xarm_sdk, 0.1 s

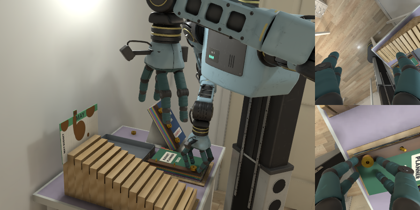R 98 -108 60, 1 0 -100, 46 -89 1, 36, tips 18 -26 131, 19 26 131, -19 26 131, -19 -26 131. L 415 218 444, 0 0 -100, 0 -100 0, 112, tips 19 66 131, 19 -66 131, -19 -66 131, -19 66 131. Base. Camera 681 778 663, -39 -86 -33, -92 40 6
right.set_servo_cartesian([98.4, -107.9, 59.6, 179.5, -0.5, 27.7])
right.set_gripper_position(270)
right.move_thumb(18.4, -26.1, 131.0)
right.move_index(18.6, 25.7, 131.0)
right.move_middle(-18.6, 25.7, 131.1)
right.move_ring(-18.6, -26.0, 131.2)
left.set_servo_cartesian([415.1, 218.0, 443.5, -180.0, 0.1, 0.0])
left.set_gripper_position(850)
left.move_thumb(18.6, 66.1, 131.0)
left.move_index(18.6, -66.1, 131.0)
left.move_middle(-18.6, -66.1, 131.0)
left.move_ring(-18.6, 66.1, 131.0)
base.move(0.0, 0.0, 0.0)

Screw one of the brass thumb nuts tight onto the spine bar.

right.set_servo_cartesian([105.2, -115.8, 59.5, 180.0, 0.1, 64.2])
right.set_gripper_position(274)
right.move_thumb(18.3, -27.0, 131.0)
right.move_index(18.6, 25.7, 130.9)
right.move_middle(-18.6, 25.8, 131.0)
right.move_ring(-18.6, -26.1, 131.1)
left.set_servo_cartesian([415.0, 218.3, 443.3, -179.9, 0.1, 0.0])
base.move(0.2, -0.1, 0.0)
